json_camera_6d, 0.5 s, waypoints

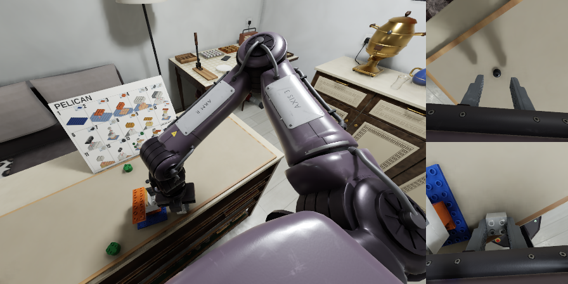R -110 224 541, 0 68 73, 99 -9 9, 31. L -573 357 383, 0 68 73, 3 -73 68, 43. Base. Camera 581, 0 -68 -73
{"right": {"position": [-0.110, 0.224, 0.541], "rotation": [-0.126, -0.725, 0.678, 0.992, -0.092, 0.086], "gripper": 0.031}, "left": {"position": [-0.573, 0.357, 0.383], "rotation": [-0.999, -0.028, 0.020, 0.034, -0.732, 0.680], "gripper": 0.043}, "base": [0.000, 0.000, 0.000]}

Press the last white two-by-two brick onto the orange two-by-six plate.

{"right": {"position": [-0.113, 0.174, 0.486], "rotation": [-0.136, -0.724, 0.677, 0.991, -0.099, 0.093], "gripper": 0.000}, "left": {"position": [-0.573, 0.357, 0.383], "rotation": [-0.999, -0.028, 0.020, 0.034, -0.732, 0.681], "gripper": 0.043}, "base": [0.000, 0.000, 0.000]}
